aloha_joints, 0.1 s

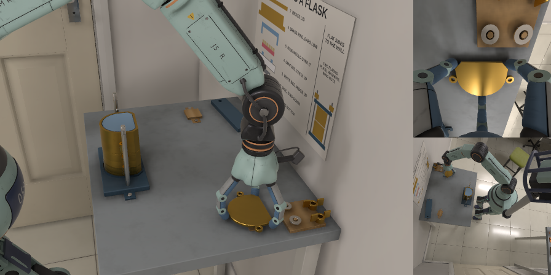R joints 17 48 85 3 40 100, 530 -167 16, 0 0 -100, -49 -87 0, 97, tips 0 -58 147, 48 27 146, -48 27 146. Torso joints 280. Base. Camera 245 -788 605, 24 82 -53, 96 -27 3
[0.291, 0.834, 1.490, 0.057, 0.690, 1.747, 0.68, 0.000, -0.058, 0.147, 0.048, 0.027, 0.146, -0.048, 0.027, 0.146, 0.280, 0.000, 0.000, 0.000]

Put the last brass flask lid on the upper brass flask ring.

[0.291, 0.834, 1.490, 0.057, 0.689, 1.746, 0.56, 0.000, -0.049, 0.146, 0.034, 0.020, 0.145, -0.035, 0.020, 0.146, 0.280, 0.000, 0.000, 0.000]
